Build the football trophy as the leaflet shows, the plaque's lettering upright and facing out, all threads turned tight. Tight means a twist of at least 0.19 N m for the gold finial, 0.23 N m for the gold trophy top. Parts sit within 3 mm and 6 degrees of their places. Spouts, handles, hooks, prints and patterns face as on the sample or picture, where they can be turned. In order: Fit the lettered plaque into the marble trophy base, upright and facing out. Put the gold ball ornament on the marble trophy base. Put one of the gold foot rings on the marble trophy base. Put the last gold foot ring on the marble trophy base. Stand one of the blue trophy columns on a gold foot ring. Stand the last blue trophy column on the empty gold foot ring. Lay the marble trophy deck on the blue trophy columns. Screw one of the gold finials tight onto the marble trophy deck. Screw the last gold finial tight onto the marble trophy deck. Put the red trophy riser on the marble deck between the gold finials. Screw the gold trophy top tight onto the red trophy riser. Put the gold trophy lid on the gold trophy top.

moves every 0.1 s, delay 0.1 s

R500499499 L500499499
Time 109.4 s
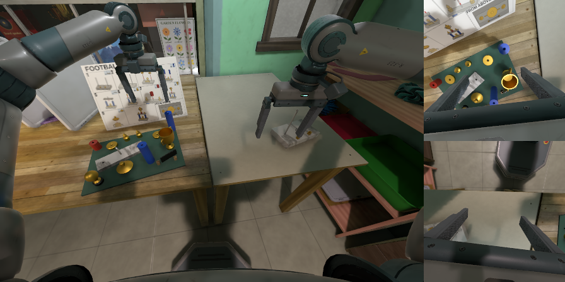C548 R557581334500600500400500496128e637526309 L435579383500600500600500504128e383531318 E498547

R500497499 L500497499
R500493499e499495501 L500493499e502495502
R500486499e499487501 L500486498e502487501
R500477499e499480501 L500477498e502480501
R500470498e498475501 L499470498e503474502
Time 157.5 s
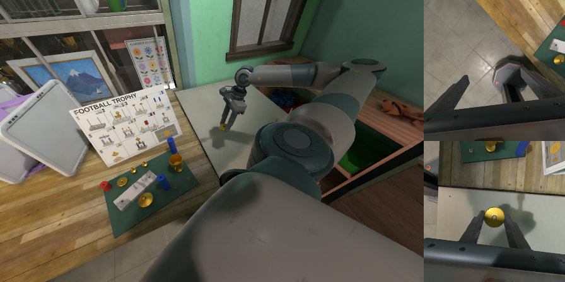C550 R520625383475596490464500593048e610547355 L377578205500600500522500598128e376533123 E445550

R586490521e536501451
R586490521501502499500e530500455
R586490521e525499459
R586489521e520499465
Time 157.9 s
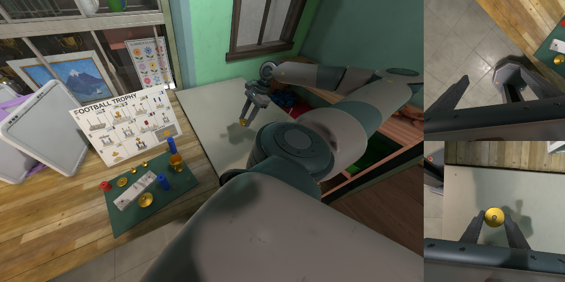C550 R546623391475597491466500594048e622547340 L377578205500600500522500598128e376533123 E445550

R586489521500501500500e516499470
R586490521500501499500e512499476
R584494520500502499500e509499482
R579498518e505500489
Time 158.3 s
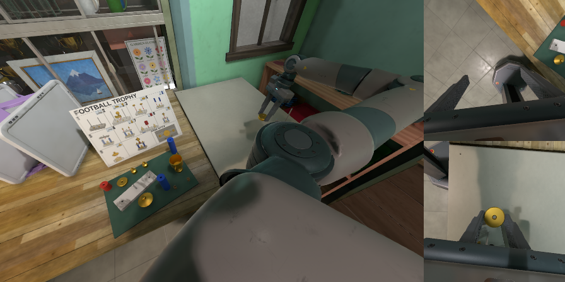C550 R572620398475596491467500594048e628548330 L376578205500600500522500598128e376533123 E445550

R563507514
R545513510
R526513505
hold
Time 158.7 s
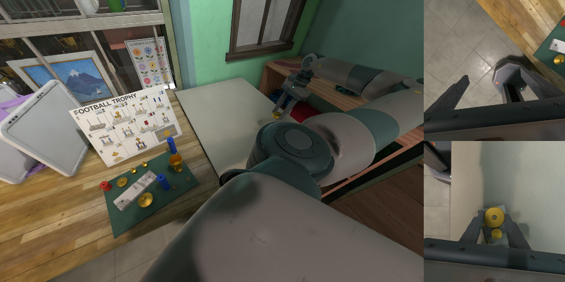C550 R591622403475596491468500595048e629548327 L376578205500600500522500598128e376533123 E445550

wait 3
R500499499
hold
hold
R499499498
hold
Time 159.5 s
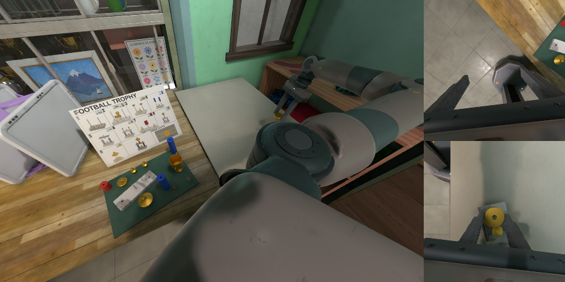C550 R593623403476597491468500595048e629548327 L376578205500600500522500598128e376533123 E445550

hold
hold
hold
R500503499
R500507499
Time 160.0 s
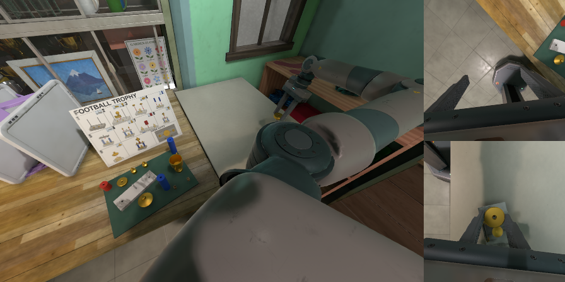C550 R592623403476597492468500595048e629548327 L376578205500600500522500598128e376533123 E445550

R500509499
R500509499
R500506498
hold
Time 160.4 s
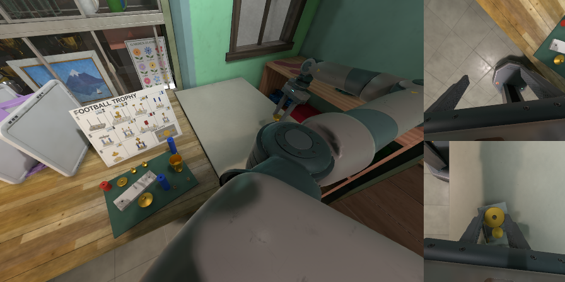C550 R592626403476597491468500595048e629549327 L376578205500600500522500598128e376533123 E445550

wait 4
R501499499
hold
R501499498
R501499498
hold
hold
R501510499
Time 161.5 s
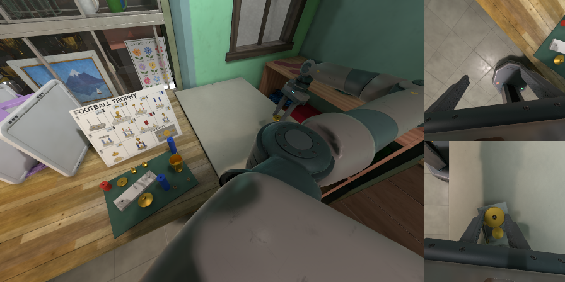C550 R592627403476597492468500595048e629549327 L376578205500600500521500598128e376533123 E445550

R501523499e499509501
R500539499e497516505
R500550499e496520506
R500556499e495522507
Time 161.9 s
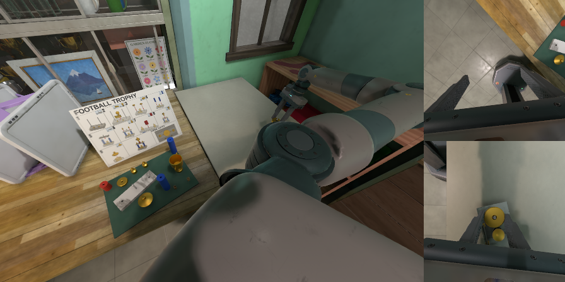C550 R592635403476597491468500595048e629551328 L376578205500600500522500598128e376533124 E445550

R501559499
R501558499
R501555499
R501546498
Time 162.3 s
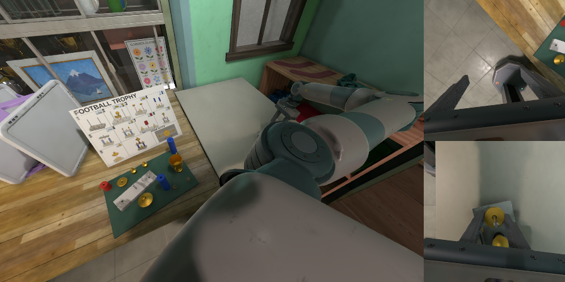C550 R592651403476597491468501595048e627558330 L376578205500600500522500598128e376533123 E445550

R501534499501500500512
R501520499
hold
hold
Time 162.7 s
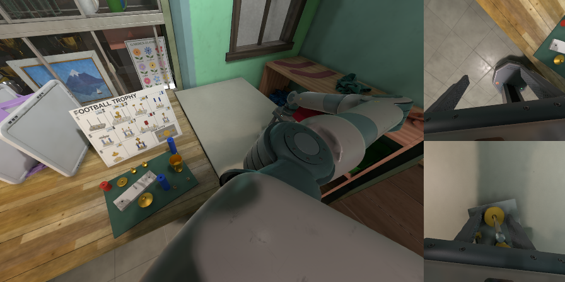C550 R593664403476597492468500595060e625562333 L376578205500600500522500598128e376533123 E445550

hold
R500499499
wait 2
R499487498e503497495
R497473497500500500508e505492493
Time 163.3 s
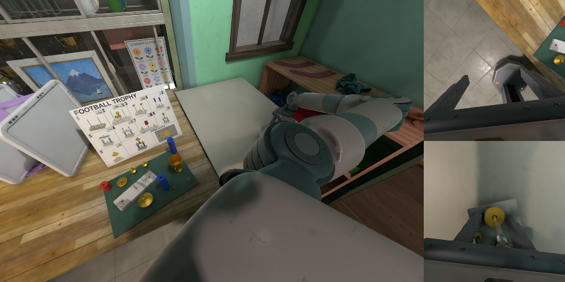C550 R592664403476597492468500595060e625562333 L376578205500600500521500598128e376533123 E445550

R487456494e508485489
R475447489e509480487
R455451482e507479491
R439462477e504484495
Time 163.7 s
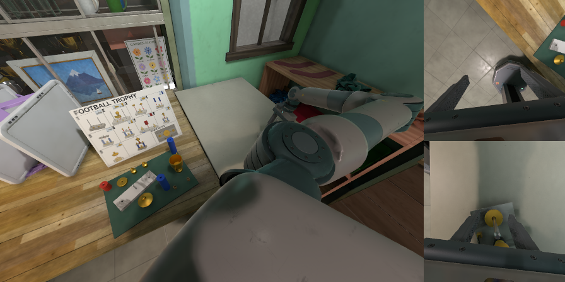C550 R589654402476597492468500595068e627559330 L376578205500600500522500598128e376533123 E445550

R427476472e499488504
R420486470e495493511
R418492469e491496518
R417494468e487499524
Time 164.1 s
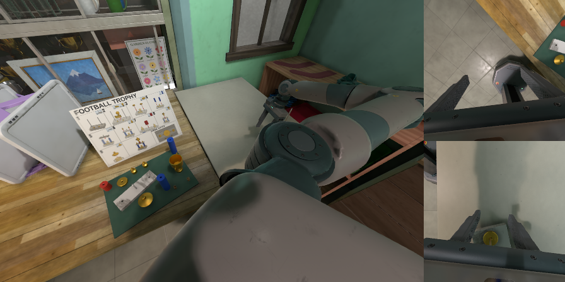C550 R569645394477597492468500595068e627554331 L376578205500600500522500598128e376533124 E445550

R417495468e483499530
R417495468e478499536
R417496468e473498542
R417495468e467498547
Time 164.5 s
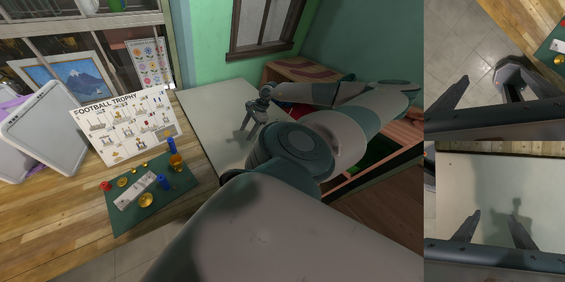C550 R544644385477597492468500595068e623554339 L376578205500600500522500598128e376533123 E445550

R417495468e459499552
R417495468
R417495469
R417495468
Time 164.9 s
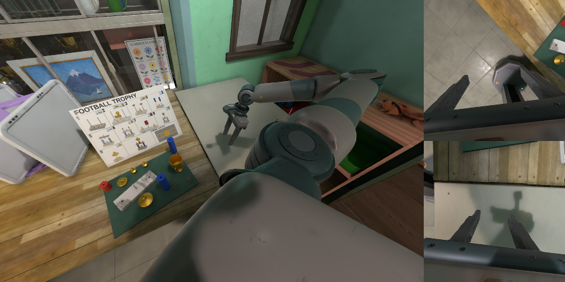C550 R522642377477597492468500595068e611553354 L377578205500600500522500598128e376533123 E445550

R417495468
R417495468
R417495468
R417495468e407491547
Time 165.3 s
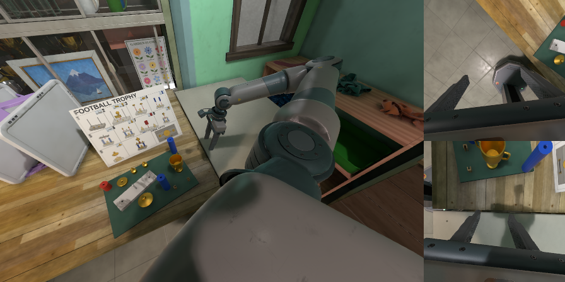C550 R493641366476597492468500595068e590550372 L377578205500600500522500598128e376533123 E445550

R417495468e401491540
R417495468e399491532
R418496468e397492524
R418496468e397495516
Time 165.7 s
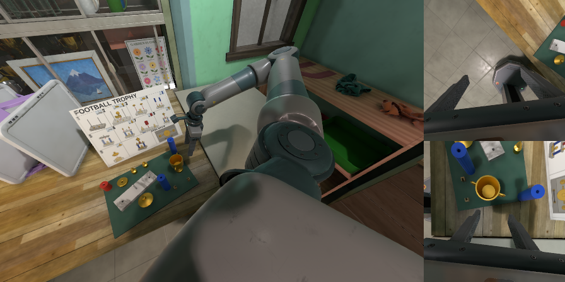C550 R468640356476597492468500595068e561548385 L377578205500600500522500598128e377533123 E445550

R418495468e400494509
R417495469
R417495469
R418495468
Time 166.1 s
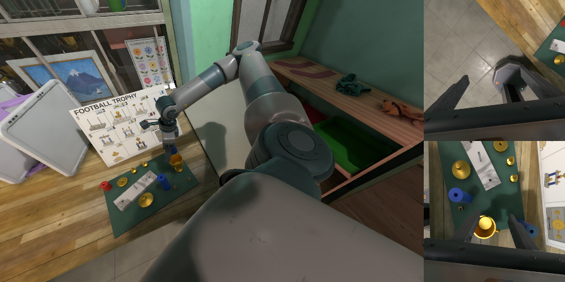C550 R442639347476597492468500595068e530546389 L377578205500600500522500598128e377533123 E445550

R418495468e411499483
R418495468e414499478
R418496469e417501473
R419501470e420506468
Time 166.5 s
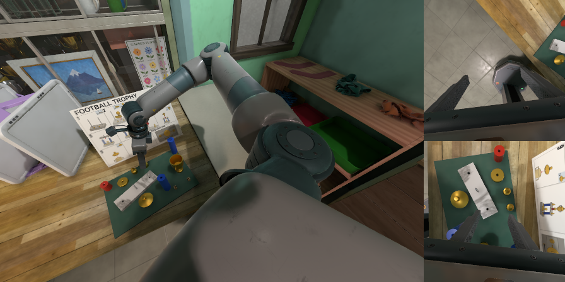C550 R417638337477597492468500595068e502546385 L377578205500600500522500598128e377533123 E445550

R425516472e427516466 Le499501502
R435534475e436527465
R455553483e452538470
R474564490e469544477
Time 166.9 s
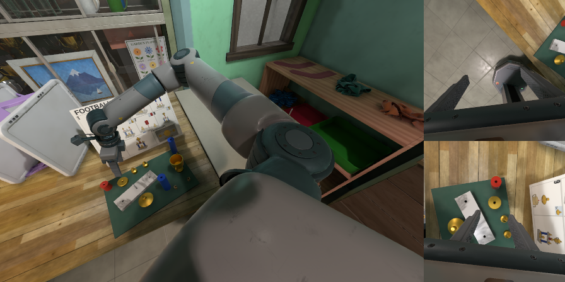C550 R393641328477597492468501595068e479549375 L377578205500600500521500598128e378533123 E445550

R490562497e484541485
R498551500
R501532501
R502517501
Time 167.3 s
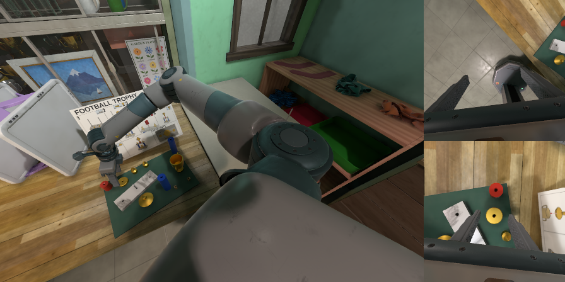C550 R386658325477597492468500595068e471561369 L378578205500600500522500598128e378533123 E445550

hold
hold
hold
hold
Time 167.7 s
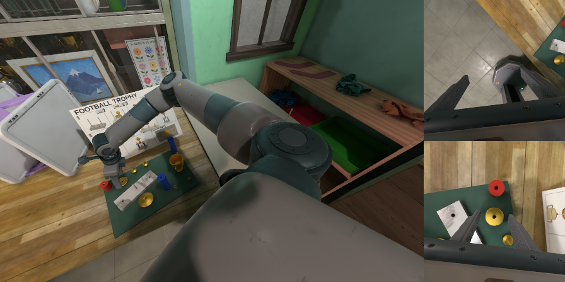C550 R386664325476597492468500595068e471563368 L377578205500600500521500598128e378533123 E445550

hold
hold
R503499502
hold
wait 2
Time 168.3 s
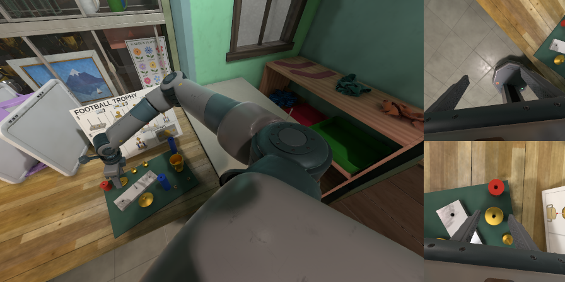C550 R386664326476597492468500595068e471563368 L377578205500600500522500598128e378533123 E445550

hold
R501506500
R501513500
R501517500
R501516500
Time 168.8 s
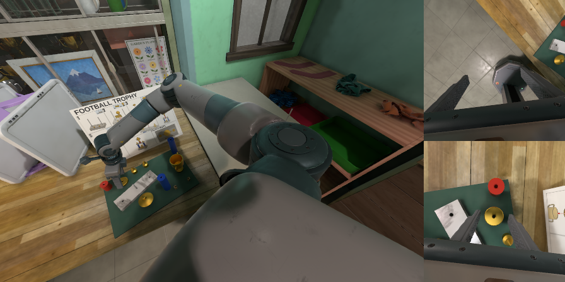C550 R386665326476597492468500595068e471564368 L377578205500600500522500598128e378533123 E445550

R501511500
hold
hold
R502500500500500500460
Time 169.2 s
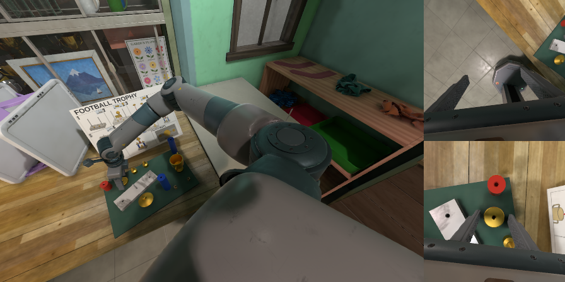C550 R386670326476597492468500595068e471567367 L377578205500600500522500598128e378533123 E445550

R502499500500500500460
R502499500500500500460
R501499500500500500490
R501499500500500500490
R501499500500500500490
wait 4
R501487500
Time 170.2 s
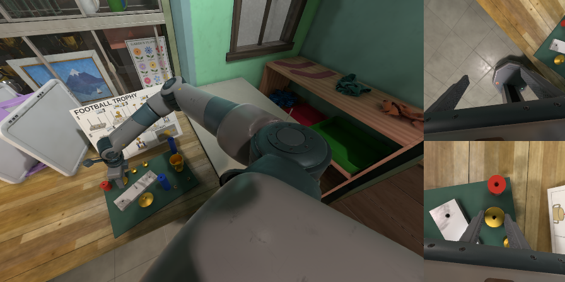C550 R386670326476597492468500595049e471567367 L377578205500600500522500598128e378533123 E445550

R502474500
R507454503500501501500
R516441506e516461517
R534439514500503500500
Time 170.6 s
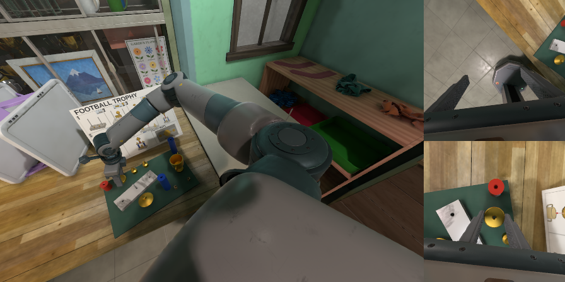C550 R387662326476597492468500595049e472564368 L377578205500600500522500598128e378533123 E445550

R551446520500504499500
R566461527499506499500
R575474530499506499500
R580483533499507499500
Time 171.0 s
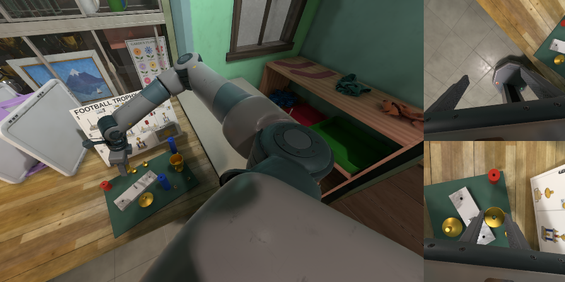C550 R401646332475597493472500596049e484552377 L377578205500600500522500598128e378533123 E445550

R582487533500507499500e579488526
R583489533500507499500
R583489533500506500500
R583489533500507499500
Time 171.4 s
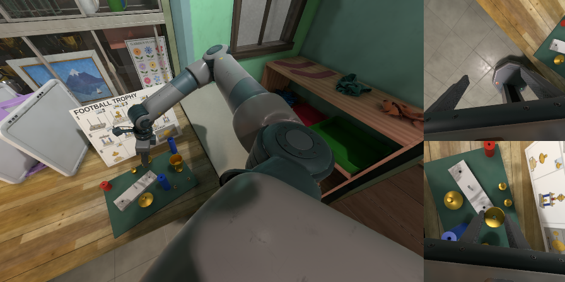C550 R425642343474597495480500598049e508548386 L377578205500600500521500598128e377533123 E445550

R583490533500507499500e594496505
R582489533500507499500e595496498
R582489533500507500500e597497491
R582489532500507500500
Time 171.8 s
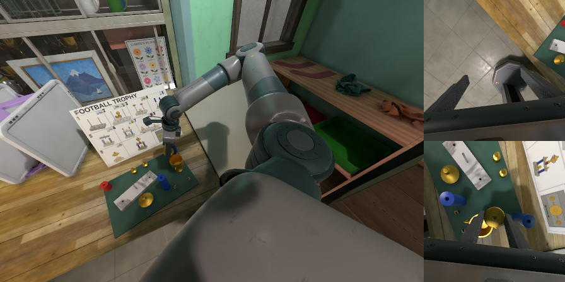C550 R450639353474597497487500599049e537547389 L377578205500600500521500598128e377534123 E445550

R582489532500507499500
R581489532500507499500
R581489532500507499500
R581489532500506500500e592511453
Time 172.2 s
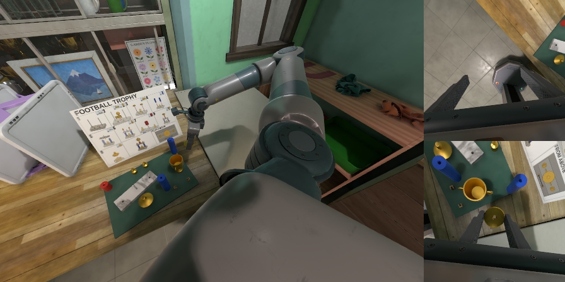C550 R471636363474597498493500600049e568548383 L377579205500600500522500598128e377533123 E445550

R581489532500506500500e586515446
R581489532500507500500e580518442
R581489532500507499500
R581489531500507499500
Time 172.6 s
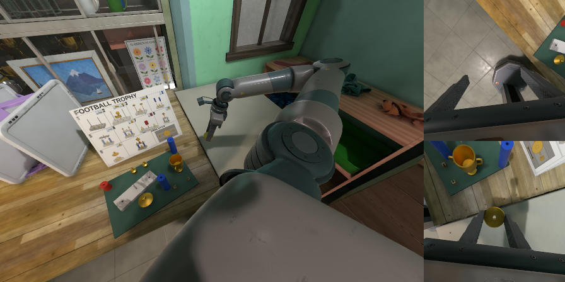C550 R499632375474596500501500600049e597551367 L377578205500600500521500598128e377533123 E445550

R581489532500507499500
R581489532500507499500e546511444
R582489533500507499500e540508447
R582489532500507500500e533507451
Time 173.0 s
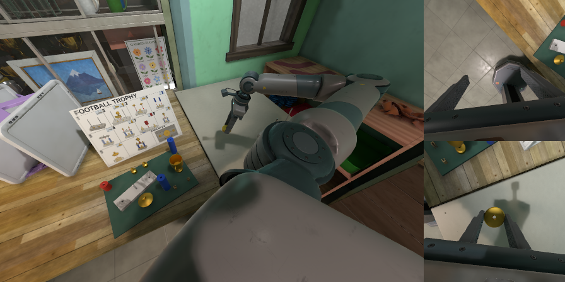C550 R520629384474597501507501600049e615555349 L377578205500600500521500598128e376533123 E445550

R582489532500507500500e527507456
R581488532501507500500e521504463
R581488532501507499500e517503468
R581489532501507499500e512501476
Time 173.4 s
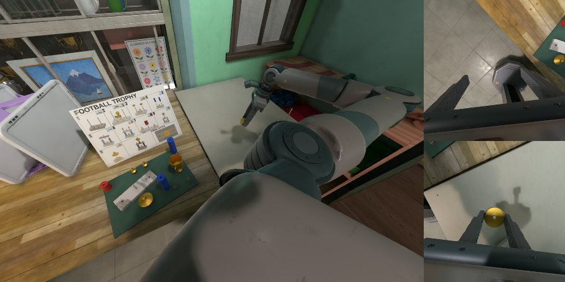C550 R548626396474596503515501599049e625557335 L376578205500600500522500598128e376533123 E445550

R581488532500507499500e510499480
R582489532500507499500e507497486
R582488532501507499500e504498492
R582489532501507499500e502497496
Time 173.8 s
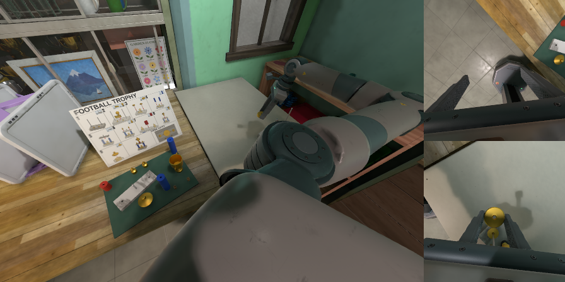C550 R573622406474597505523501597049e628558328 L376578205500600500522500598128e376533123 E445550

R581489532501507499500e499496503
R581489533501507499500e496494510
R580490533500507499500e492494517
R578494531500507499500e489496523
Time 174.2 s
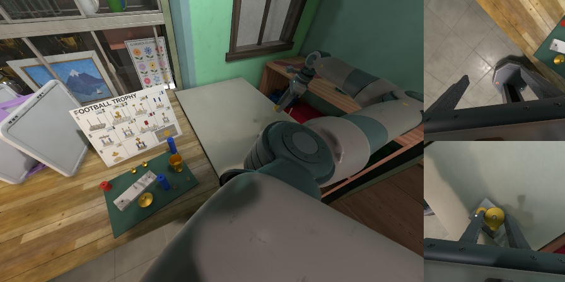C550 R594620415474596507529501596049e628557328 L376578205500600500522500598128e376533123 E445550

R572501529500506499500
R557510522501505498500
R539517515
R521515508501502498500
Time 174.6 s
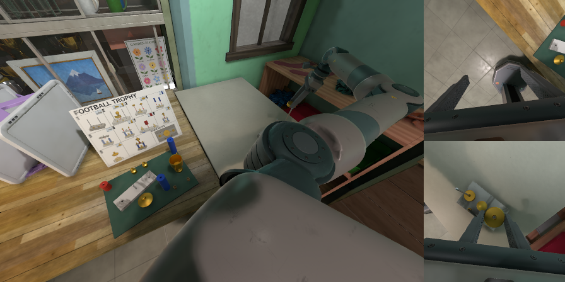C550 R618620425475596508535501594049e625556335 L376578205500600500522500598128e376533123 E445550

hold
R503503500
hold
hold
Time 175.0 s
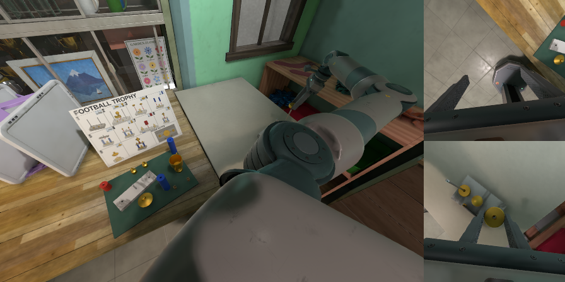C550 R622623427476597509536500593049e623557337 L376578205500600500521500598128e376533123 E445550

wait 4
R499498497
hold
hold
hold
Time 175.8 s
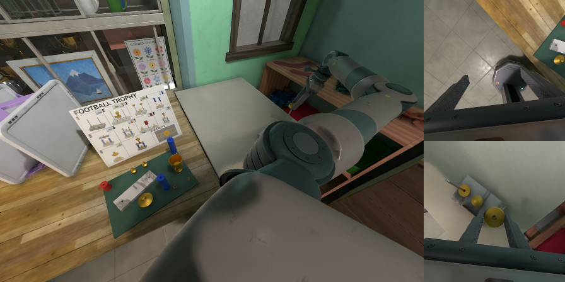C550 R622623427476597509536500593049e623557337 L376578205500600500522500598128e376533123 E445550

R500503499
R500507499
R500509499
R500509498
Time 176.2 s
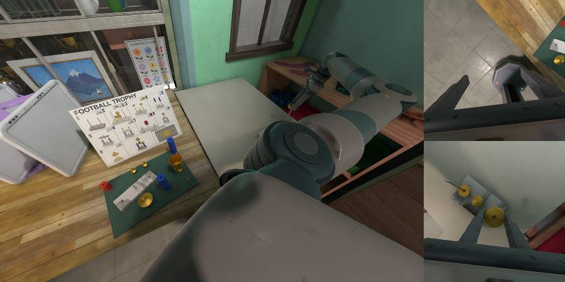C550 R621625427476597509536500593049e623557337 L376578205500600500522500598128e376533123 E445550

hold
hold
hold
hold
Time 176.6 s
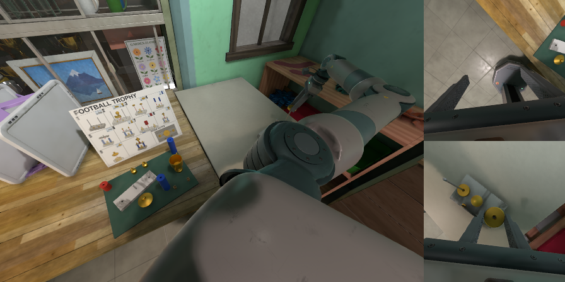C550 R621627427476597509536500593049e623558337 L376578205500600500522500598128e376533123 E445550

R501510499
R501523499
R500539499e495520503
R500550499
R500556499
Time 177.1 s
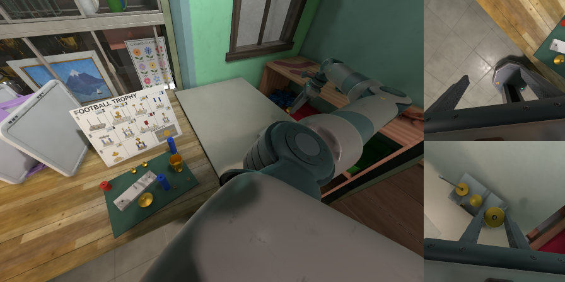C550 R622633427476597509536500593049e623560337 L376578205500600500521500598128e376533123 E445550

R501559498
R501558498
R500555498
R500545499
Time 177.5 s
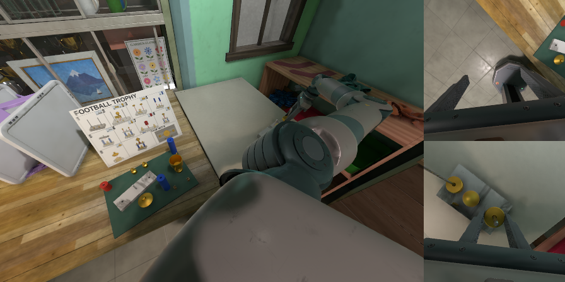C550 R621651427476597509536500593049e620568339 L376578205500600500522500598128e376533123 E445550

R500533499500500500512e490519506
R500519499e493513504
Re496509501
R501502498
